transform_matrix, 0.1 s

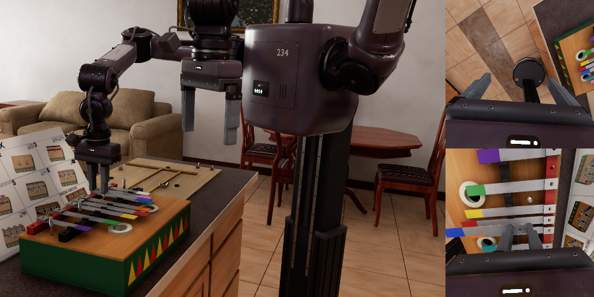R 494 -258 176, -1 0 -100, 54 -84 0, 26. L 478 187 409, 0 0 -100, 0 -100 0, 110. Base. Camera 897 737 548, -62 -75 -24, -78 63 5
right matrix: 0.840 0.542 -0.006 0.494 0.542 -0.840 0.002 -0.258 -0.004 -0.005 -1.000 0.176; gripper: 0.026
left matrix: 1.000 0.000 -0.002 0.478 0.000 -1.000 0.001 0.187 -0.002 -0.001 -1.000 0.409; gripper: 0.110
base: 0.000 0.000 0.000

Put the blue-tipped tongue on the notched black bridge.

right matrix: 0.840 0.542 0.001 0.548 0.542 -0.840 0.002 -0.258 0.002 -0.001 -1.000 0.176; gripper: 0.000
left matrix: 1.000 0.000 -0.002 0.478 0.000 -1.000 0.001 0.187 -0.002 -0.001 -1.000 0.410
